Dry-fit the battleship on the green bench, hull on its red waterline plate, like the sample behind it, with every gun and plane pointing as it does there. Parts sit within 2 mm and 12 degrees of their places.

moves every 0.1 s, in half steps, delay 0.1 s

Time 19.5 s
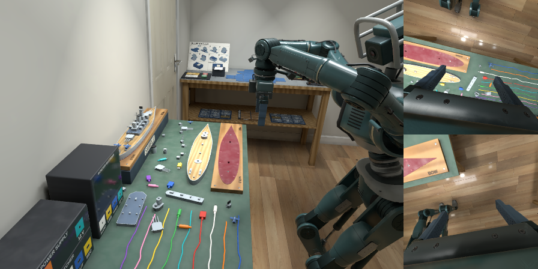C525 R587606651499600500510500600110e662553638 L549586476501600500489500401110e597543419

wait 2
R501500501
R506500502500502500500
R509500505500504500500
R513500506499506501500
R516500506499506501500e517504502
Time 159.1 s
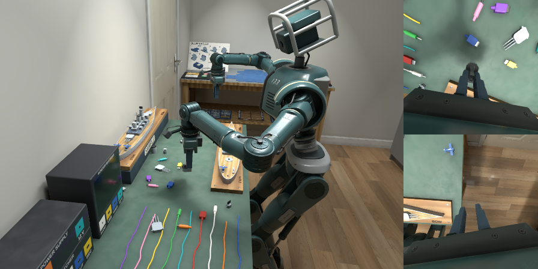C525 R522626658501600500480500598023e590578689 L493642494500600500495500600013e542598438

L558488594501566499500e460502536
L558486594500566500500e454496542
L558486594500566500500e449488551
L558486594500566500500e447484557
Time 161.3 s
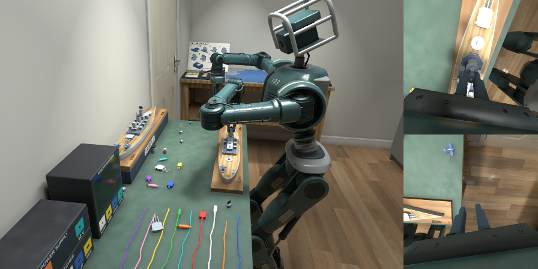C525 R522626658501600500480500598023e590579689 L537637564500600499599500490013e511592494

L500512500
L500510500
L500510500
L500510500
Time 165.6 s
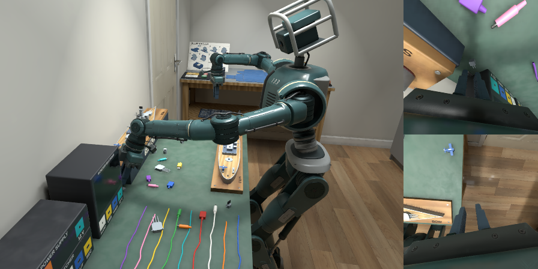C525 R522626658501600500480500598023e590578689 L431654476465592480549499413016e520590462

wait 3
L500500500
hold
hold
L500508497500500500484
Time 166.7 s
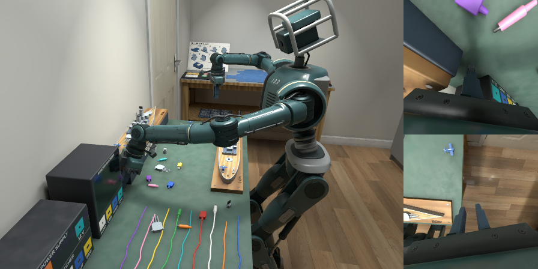C525 R522626658501600500480500598023e590578689 L430657476465591480549500413000e520592463

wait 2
L500502500
L500504500
L500506500
hold
L504506501
L511506499
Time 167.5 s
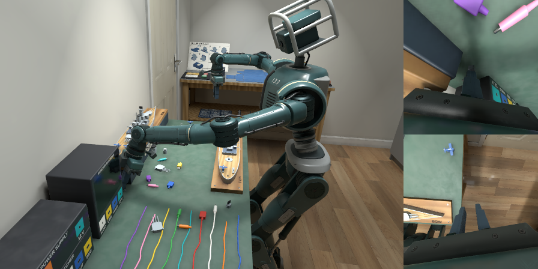C525 R522626658501600500480500598023e590578689 L430658476464591480549500413000e520593463

L521506497
L528506493
L534506492
L535506491
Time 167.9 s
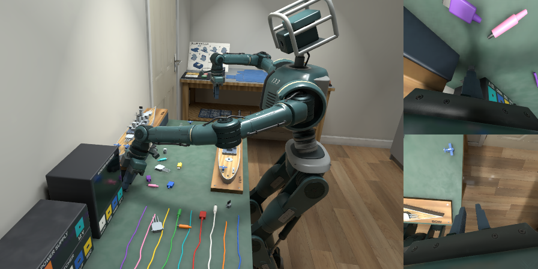C525 R522627658501600500480500598023e590578689 L434658476464591480549500413000e522592459

L534506492
L532506494
L532506494
L534504492
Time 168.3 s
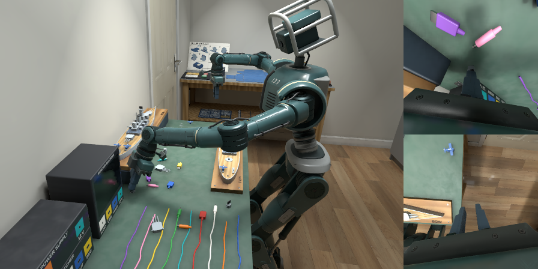C525 R522627658501600500480500598023e590578689 L441658474464591480549500413000e526591453

L534506492
L534506492
L531506495
L527504494
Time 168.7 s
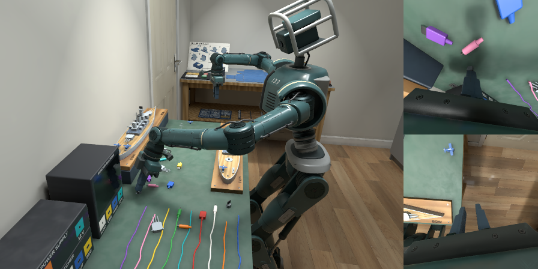C525 R522626658501600500480500598023e590578689 L447658473464591480549500413000e530591447

L518504495
hold
hold
L500498500
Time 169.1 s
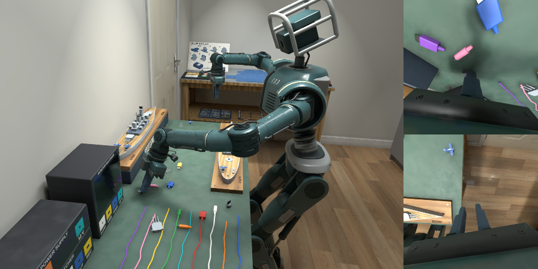C525 R522626658501600500480500598023e590578689 L451659472465591480549500413000e533591445

hold
L500492500
L500482500
L497474500503490497500
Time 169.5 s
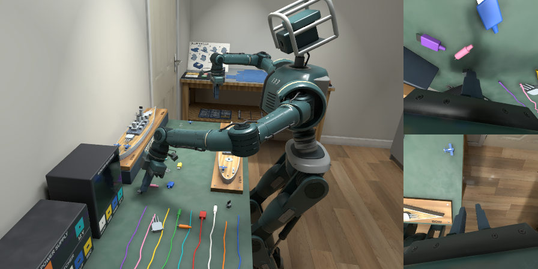C525 R522626658501600500480500598023e590578689 L451657472465591480549500413000e533590445

L493478499505474491500
L489486498510456485525
L484498500516444482500
L484506500517444483500
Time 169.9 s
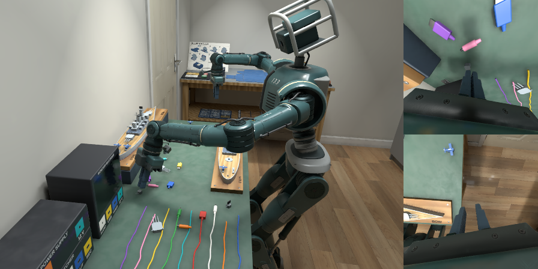C525 R522626658501600500480500598023e590578689 L449653472476595478567500426007e529589448

L487512502516452488500
L493510502509466492500
hold
hold
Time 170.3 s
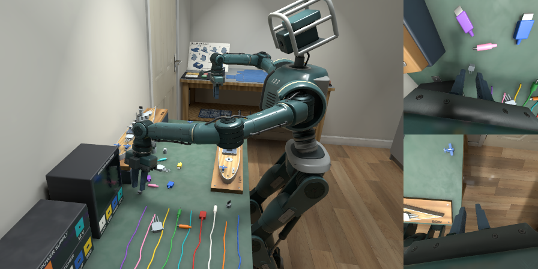C525 R522626658501600500480500598023e590578689 L447655472490598482587499450025e523591457

hold
L499500499501500501500
hold
hold
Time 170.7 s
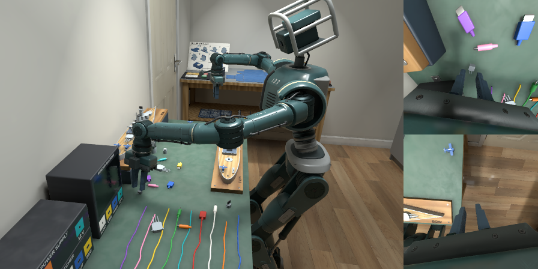C525 R522626658501600500480500598023e590578689 L447655472490598483587500450025e523591457

hold
L499512499
L499522499
L499526499
L499520499500498500500
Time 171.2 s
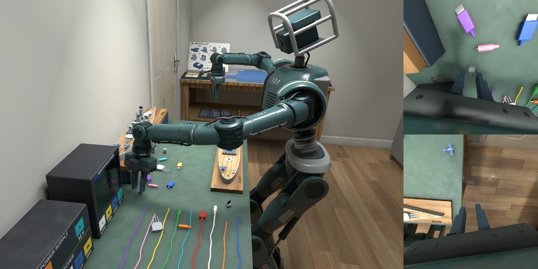C525 R522626658501600500480500598023e590578689 L447657472490598483587500450025e523592458

L501512499
L500504500
hold
L500500500500500500485
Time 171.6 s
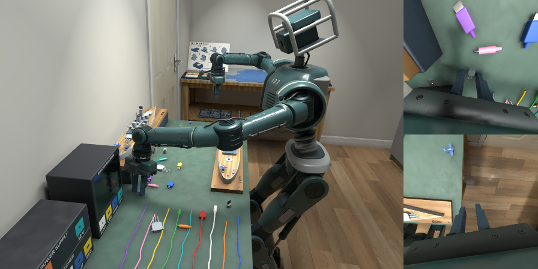C525 R522626658501600500480500598023e590578689 L447660472490598483587500451025e523593458

hold
L500500500
hold
hold
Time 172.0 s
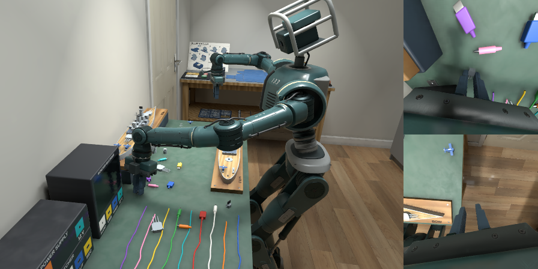C525 R522626658501600500480500598023e590578689 L447660472490598483587500451013e523593458

L500500500500500500496
L500500500500500500505
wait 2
L500484500
L503468503500502500500
L519454517500508500500
L540454536500516500500
L561458554500526500500
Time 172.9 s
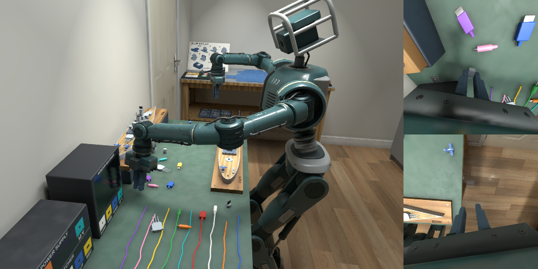C525 R522627658501600500480500598023e590578689 L448655473490598483586500449013e524591456

L578468569499532499500
L584478577500536497500
L587484580500536497500
L588486578501536499500
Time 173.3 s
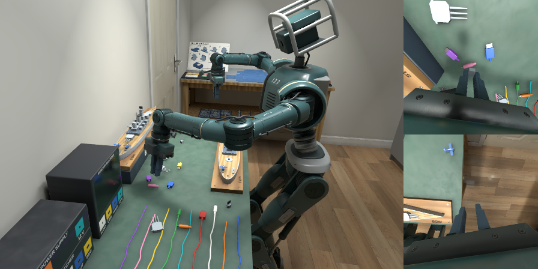C525 R522626658501600500480500598023e590578689 L463647486486598485573500432013e529587448

L588484578501536499500
L587484577501536499500
L587486580500536500500
L588486581500536500500e487488515
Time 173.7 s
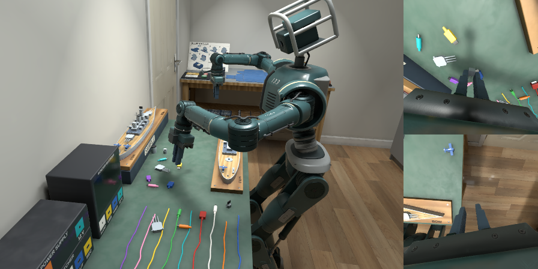C525 R522626658501600500480500598023e590578689 L481644502483598489553500415013e532586445

L587484583499536499500
L587484580500536497500
L587486580501536499500
L588486578501536499500
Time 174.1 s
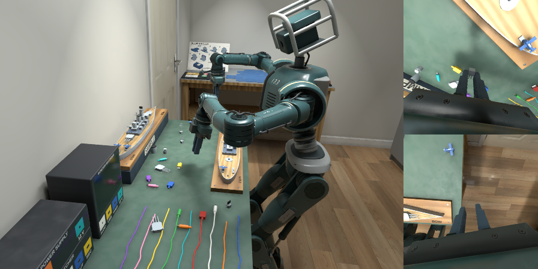C525 R522626658501600500480500598023e590578689 L499641519481598493530499404013e528584449

L587488580500536500500
L585494578499536499500
L584504574500534497500
L564522557501526499500
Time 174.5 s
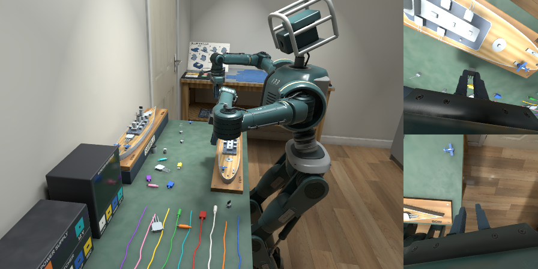C525 R522626658501600500480500598023e590578689 L518638535480598498504499400013e520584461

L539536534501516499500
L516528515501508499500
L506512505
hold
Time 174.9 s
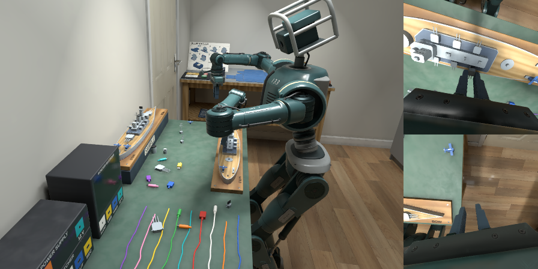C525 R522626658501600500480500598023e590578689 L527643543481598502490500400013e516588470

hold
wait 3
L497502500499502501500
L497506503499504501500
L497510503
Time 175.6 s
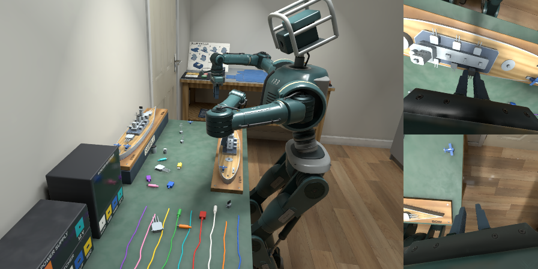C525 R522626658501600500480500598023e590578689 L527644544480598502489499401013e516588470

L499510501
L500510500
L500510500
L500510500
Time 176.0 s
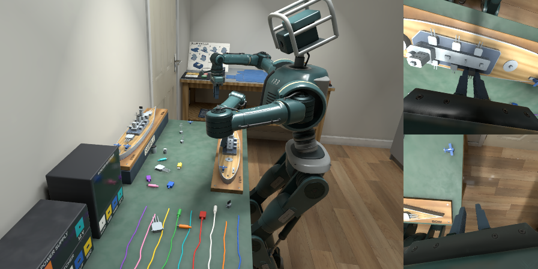C525 R522626658501600500480500598023e590578689 L527646544480598502488499401013e516589471

L500512500
hold
hold
hold
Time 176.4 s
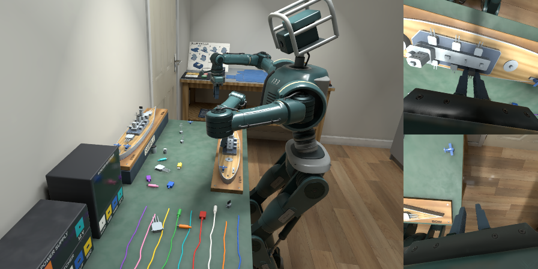C525 R522626658501600500480500598023e590578689 L527646544480598502488499401014e516589471

L501504499
L501498499
hold
L500498500
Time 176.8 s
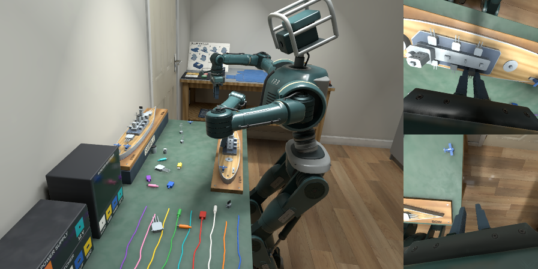C525 R522627658501600500480500598023e590578689 L527646544480598502488499401013e516589471

hold
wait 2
L500496500502500504500
L503494500502500507500
L501494499502500507500
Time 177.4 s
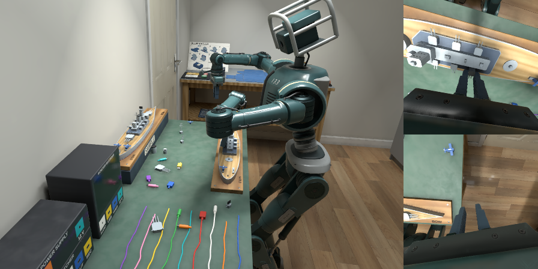C525 R522626658501600500480500598023e590578689 L527645544479598502488500401013e516589471

L503498500502500507500
L501500499502500507500
L503500500500500506500
L500500500500500503500
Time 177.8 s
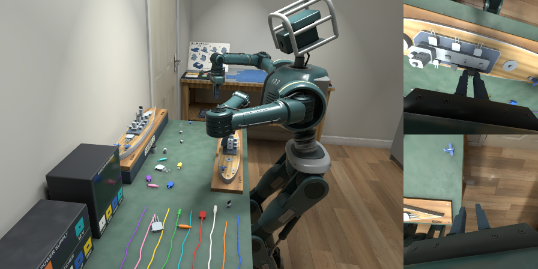C525 R522626658501600500480500598023e590578689 L527644544474597503488500401013e516588471

hold
L500504500
L500508500
L500510500
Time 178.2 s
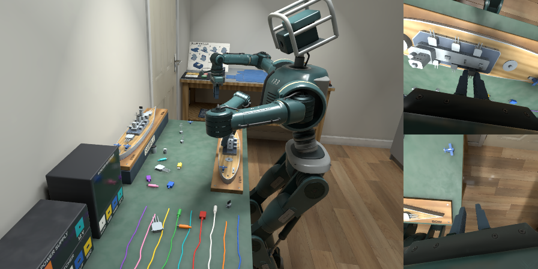C525 R522626658501600500480500598023e590578689 L527645544473596504488500401013e516588471

L500510500
L500508500
L500506500
hold
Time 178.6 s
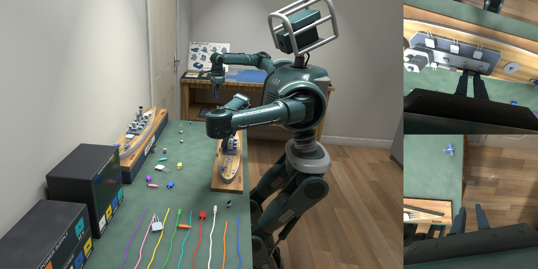C525 R522626658501600500480500598023e590578689 L527647544473596504488500401013e516589471

hold
hold
L500502500500500500510
L500502500500500500506
hold
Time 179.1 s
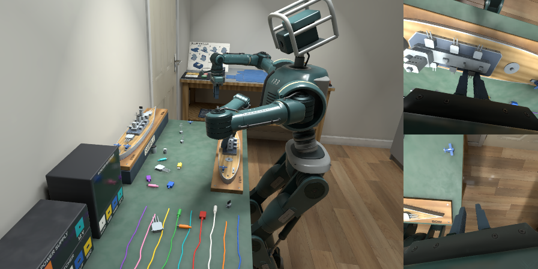C525 R522626658501600500480500598023e590578689 L527647544473596504488500401018e516590471

L500500500
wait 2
R482504481500494500500 L500478500
R464510460500486500500 L498460493500498500500
R444514437500476500500 L486456461500482497500
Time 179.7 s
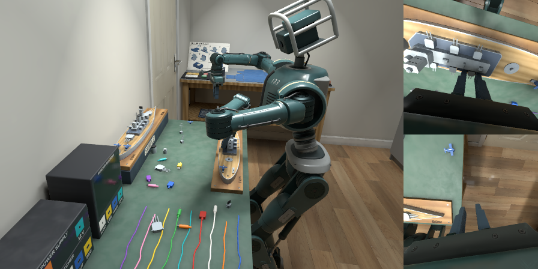C525 R521627657501600500479500598023e588578689 L528646544473596503488500401019e516589471

R432518426499472501500 L476464425501466493522
R426518418499470501500 L467472399501454490500
R426518418500470500500 L465476389501448487500
R426518418500470500500e406488449 L463480387502446486500e579484396
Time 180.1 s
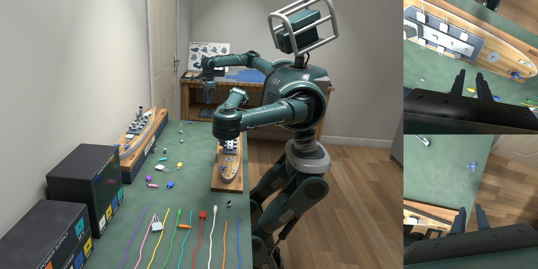C525 R508630643501600500461500592023e570576683 L523638531477597499509501400030e522584457

R426520418499470501500 L465480386503448487500e589482405
R426518418500470503500 L463480387504448490500
R426522418500470500500 L463480387504448490500
R424526420500470500500 L462480389506446490500
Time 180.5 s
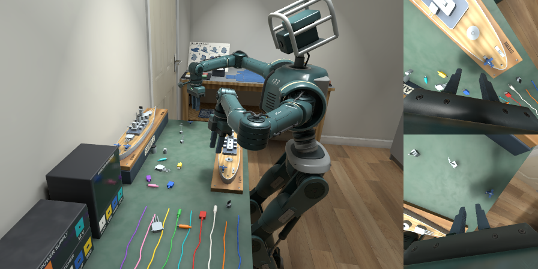C525 R492634625501600500442500582023e551575671 L516633507487599494546501411041e540582437

R429530424499472501500 L465480389508446491500
R445534441499478501500 L465480389508448491500
R464536460499484501500 L465482394507450493500
R481524483 L468484410507456495500
